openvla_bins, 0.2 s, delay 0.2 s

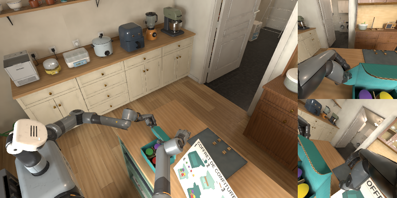R 187 248 1065, 16 55 82, 47 -78 42, 56, tips 17 10 124, 27 83 124, 6 83 124, -16 83 121. L 38 193 1245, 52 81 29, -56 57 -60, 0, tips 17 -38 123, 24 -51 125, 6 -53 123, -13 -52 121. Base. Camera 1162, -5 -75 -66

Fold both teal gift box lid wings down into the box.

131 135 138 118 104 121 149 128 128 128 128 128 128 128 128 128 128 128 128 128 128 128 128 128 128 0 128 128 128 128 128 128 128 128 128 128 128 128 128 128 128
